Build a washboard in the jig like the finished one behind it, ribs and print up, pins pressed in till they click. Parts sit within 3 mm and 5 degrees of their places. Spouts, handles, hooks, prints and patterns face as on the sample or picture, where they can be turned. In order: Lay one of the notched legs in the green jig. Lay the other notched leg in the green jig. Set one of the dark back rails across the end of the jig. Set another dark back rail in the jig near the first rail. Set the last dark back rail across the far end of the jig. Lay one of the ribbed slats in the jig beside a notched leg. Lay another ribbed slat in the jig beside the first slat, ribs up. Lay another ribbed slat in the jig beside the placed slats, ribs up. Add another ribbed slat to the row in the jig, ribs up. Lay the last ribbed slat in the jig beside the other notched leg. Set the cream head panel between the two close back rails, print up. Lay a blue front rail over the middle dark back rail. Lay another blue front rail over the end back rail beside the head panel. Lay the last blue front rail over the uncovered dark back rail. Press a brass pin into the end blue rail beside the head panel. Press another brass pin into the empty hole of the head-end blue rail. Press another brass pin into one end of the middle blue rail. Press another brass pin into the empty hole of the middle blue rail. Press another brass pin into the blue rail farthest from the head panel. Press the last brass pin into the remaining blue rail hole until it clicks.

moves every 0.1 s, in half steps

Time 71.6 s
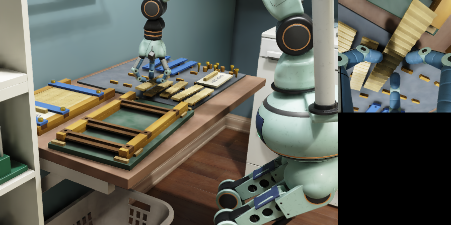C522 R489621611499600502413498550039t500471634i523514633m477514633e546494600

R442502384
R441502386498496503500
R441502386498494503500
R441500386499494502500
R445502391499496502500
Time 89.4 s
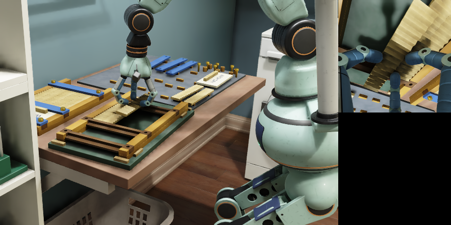C522 R479621559496600503410495543039t500471634i522514632m478514633e540495571

R486508439
R491510467
R498510489
hold
hold
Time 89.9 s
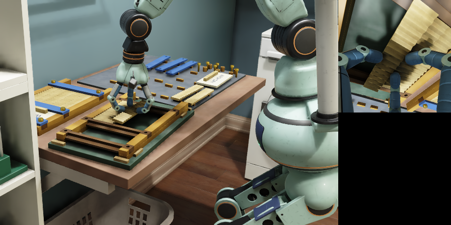C522 R477623553495600502410495543039t500471634i522514632m478514633e537498567

R500500500
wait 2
R499504502500498497500
R499506502498498496500
R497512500
R500516500
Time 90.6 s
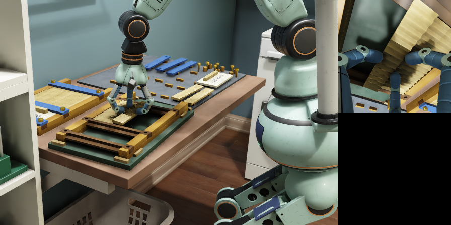C522 R477624553497600501409497542039t500471634i522514632m478514633e536499567

R499512502
R499506502
hold
R500500500
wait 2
Rt500503499i500498500m500498500
R500498500t500499500i499500500m501500500
